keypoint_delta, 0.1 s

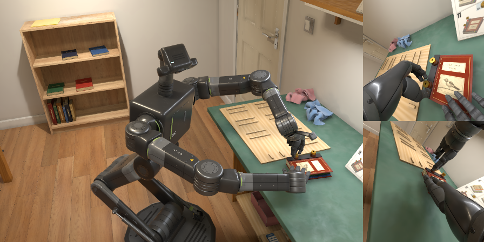R 392 962 1017, 10 97 21, 38 -23 89, 30, tips 55 104 74, 27 144 97, 4 153 102, -18 145 97, -40 123 85. L 446 895 1170, 0 100 0, -65 0 -76, 26, tips 15 -27 124, 24 -68 125, 6 -67 125, -10 -40 66, -22 -39 59. Base. Camera 955, -3 51 86, 100 6 0

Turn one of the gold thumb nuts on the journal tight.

R501510503499497502487508476t501500500i500500500m500478519r500500500l500500500 L501500500504501506494501493t500496499i500501500m500501500r500500500l500500500 B500500500
